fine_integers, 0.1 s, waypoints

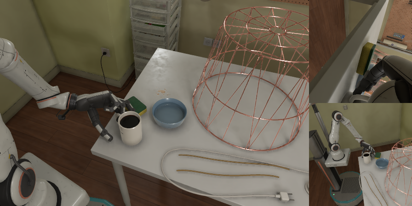R 454 -45 43, -10 -91 -40, 100 -9 -5, 84, tips 36 0 176, 31 88 179, 6 122 178, -15 56 153, -27 48 89. Camera 65 -437 756, 58 35 -74, 52 -86 0
45402,-4475,4251,15693,14882,-10794,8396,3580,-19,17591,3108,8792,17912,577,12222,17813,-1473,5638,15262,-2672,4780,8862

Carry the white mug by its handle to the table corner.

46381,-4584,4236,16346,14713,-10126,8384,3565,-53,17589,3110,8818,17973,574,12206,17810,-1438,5497,14996,-2671,4779,8851
